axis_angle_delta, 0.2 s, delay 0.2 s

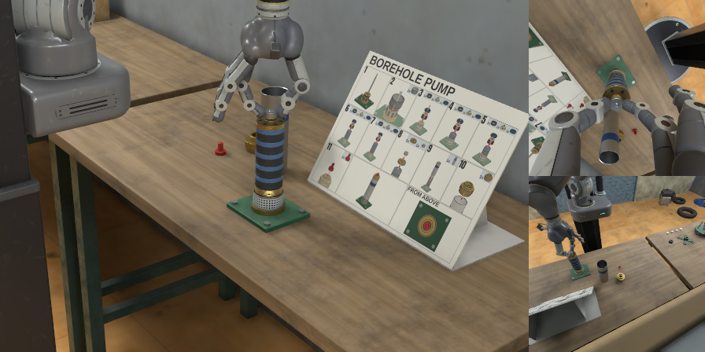R 392 -180 223, 0 0 -100, -80 60 0, 17, tips 0 -22 176, 30 95 176, 0 19 177, -30 96 176. Base. Camera -523 -1358 806, 55 71 -44, 80 -60 2

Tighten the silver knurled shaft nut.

position: -0.1 0.0 0.1; rotation: -0.02 -0.01 1.00 2.4; gripper: 1.8; thumb: 0.0 -0.2 0.0; index: 0.0 0.0 0.0; middle: 0.0 0.1 0.0; ring: 0.0 0.0 0.0
base: 0.0 0.0 0.0
